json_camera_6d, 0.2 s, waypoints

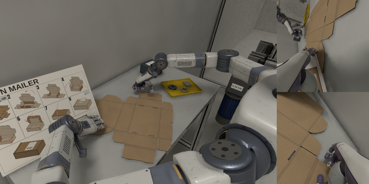R 28 5 1116, 8 83 55, -97 -5 22, 28, tips 16 17 107, 16 77 108, 6 44 74, -10 41 66, -22 39 59. L -232 195 845, -36 52 78, -73 36 -58, 96, tips 15 36 106, 21 -130 107, 4 -131 108, -13 -131 105, -31 -125 83. Base. Camera 675, 7 -82 -57
{"right": {"position": [0.028, 0.005, 1.116], "rotation": [-0.214, 0.551, -0.807, -0.974, -0.054, 0.222], "gripper": 0.028, "thumb": [0.016, 0.017, 0.107], "index": [0.016, 0.077, 0.108], "middle": [0.006, 0.044, 0.074], "ring": [-0.010, 0.041, 0.066], "little": [-0.022, 0.039, 0.059]}, "left": {"position": [-0.232, 0.195, 0.845], "rotation": [0.575, 0.779, -0.250, -0.734, 0.356, -0.578], "gripper": 0.096, "thumb": [0.015, 0.036, 0.106], "index": [0.021, -0.130, 0.107], "middle": [0.004, -0.131, 0.108], "ring": [-0.013, -0.131, 0.105], "little": [-0.031, -0.125, 0.083]}, "base": [0.000, 0.000, 0.000]}

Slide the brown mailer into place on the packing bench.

{"right": {"position": [-0.029, 0.023, 1.084], "rotation": [-0.307, 0.531, -0.790, -0.949, -0.105, 0.298], "gripper": 0.027, "thumb": [0.016, 0.016, 0.106], "index": [0.016, 0.077, 0.108], "middle": [0.006, 0.044, 0.075], "ring": [-0.010, 0.041, 0.066], "little": [-0.021, 0.039, 0.059]}, "left": {"position": [-0.233, 0.195, 0.845], "rotation": [0.575, 0.779, -0.249, -0.734, 0.357, -0.578], "gripper": 0.096, "thumb": [0.015, 0.036, 0.106], "index": [0.021, -0.130, 0.108], "middle": [0.004, -0.131, 0.108], "ring": [-0.013, -0.131, 0.104], "little": [-0.030, -0.125, 0.084]}, "base": [0.000, 0.000, 0.000]}
